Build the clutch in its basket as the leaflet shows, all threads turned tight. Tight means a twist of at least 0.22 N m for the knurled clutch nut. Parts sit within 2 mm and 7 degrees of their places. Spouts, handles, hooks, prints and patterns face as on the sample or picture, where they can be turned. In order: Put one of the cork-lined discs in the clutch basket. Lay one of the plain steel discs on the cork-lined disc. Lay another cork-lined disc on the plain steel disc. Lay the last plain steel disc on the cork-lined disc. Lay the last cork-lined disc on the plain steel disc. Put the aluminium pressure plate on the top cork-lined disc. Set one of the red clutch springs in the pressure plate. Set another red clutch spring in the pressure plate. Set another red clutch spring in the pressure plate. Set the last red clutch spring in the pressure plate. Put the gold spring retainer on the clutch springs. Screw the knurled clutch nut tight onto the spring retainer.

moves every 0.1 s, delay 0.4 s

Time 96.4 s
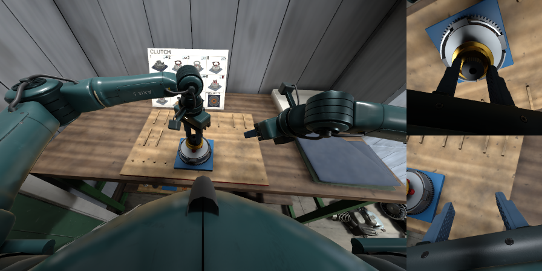C549 R546583327480581555594500533063e627540271 L493596330500600501417499556039e421543309 E500549

L500500500500446500500
L500500500500447500500
L500500500500447500500
L500500500500447500500
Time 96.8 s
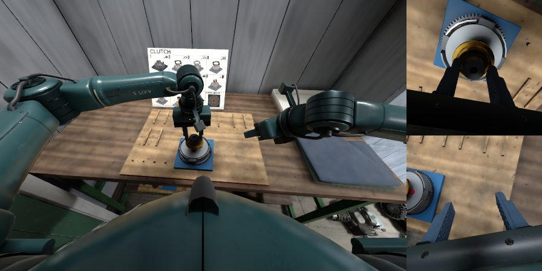C549 R546583327480581555594500533063e627540271 L492596330500600500402500482039e421543309 E500549

L500500500500447500500
L500500500500447500500
L500500500500447500500
L500500500500446500500
